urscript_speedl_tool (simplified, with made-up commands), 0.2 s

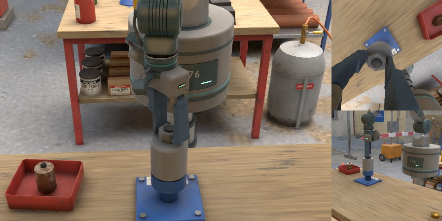R -6 529 785, 1 100 1, -66 0 75, 50. Camera 721, 0 53 85, 100 0 0

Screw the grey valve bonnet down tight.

speedl(in_tool([-0.003, -0.013, 0.000, -0.02, 0.02, -0.03]), a=5)
rq_move(211)
